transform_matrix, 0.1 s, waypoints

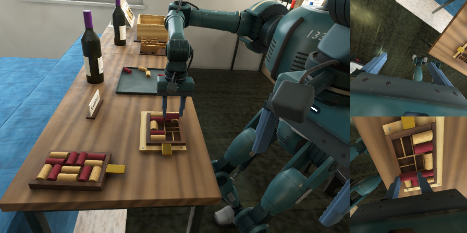R 436 -101 883, 0 0 -100, 96 -27 0, 44. L 467 362 1086, 0 0 -100, 0 -100 0, 110. Base. Camera 698 490 1302, -35 -75 -56, -93 37 8
right matrix: 0.272 0.962 -0.002 0.436 0.962 -0.272 -0.001 -0.101 -0.002 -0.002 -1.000 0.883; gripper: 0.044
left matrix: 1.000 0.001 0.000 0.467 0.001 -1.000 0.000 0.362 0.000 0.000 -1.000 1.086; gripper: 0.110
base: 0.000 0.000 0.000

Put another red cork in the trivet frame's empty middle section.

right matrix: 0.274 0.962 -0.003 0.439 0.962 -0.274 0.000 -0.092 0.000 -0.003 -1.000 0.882; gripper: 0.040
left matrix: 1.000 0.000 0.001 0.467 0.000 -1.000 0.000 0.361 0.001 0.000 -1.000 1.087
